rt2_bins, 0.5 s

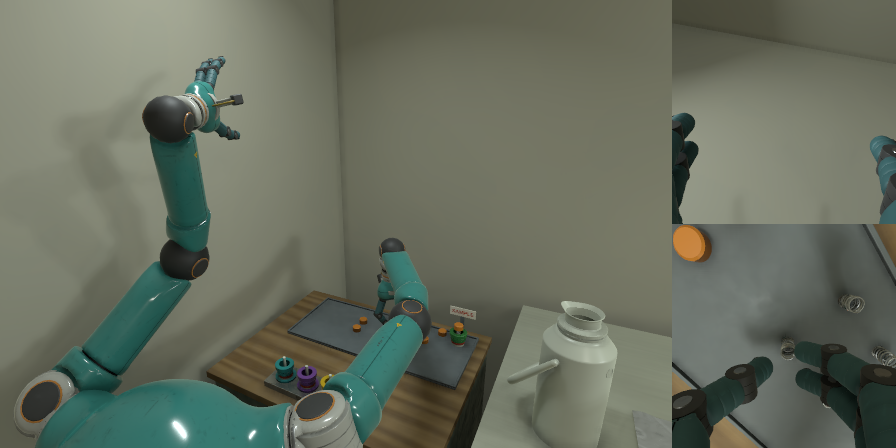R 697 -324 66, 0 1 -100, 53 -85 -1, 16, tips 0 -17 145, 12 16 146, -12 16 146. L 461 10 731, 100 2 8, 8 -12 -99, 126, tips 0 75 145, 12 -74 147, -12 -74 147. Base. Camera -383 -354 756, 93 16 -33, 15 -99 -5

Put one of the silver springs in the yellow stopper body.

0 128 128 106 126 128 128 241 128 132 128 128 124 128 128 124 128 128 128 128 128 128 128 0 128 128 128 128 128 128 128 128 128 128 128 128
